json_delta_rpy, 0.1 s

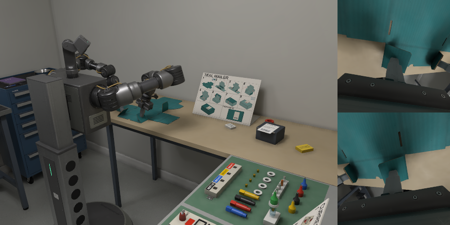R 463 -102 893, 0 34 -94, 0 -94 -34, 0. L 463 84 892, 0 -35 -94, 0 -94 35, 0. Base. Camera -850 -1338 1607, 74 57 -37, 60 -80 -3

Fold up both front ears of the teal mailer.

{"right": {"position": {"x": -0.4, "y": 3.3, "z": -6.0}}, "left": {"position": {"x": 0.1, "y": -2.3, "z": -5.8}}}
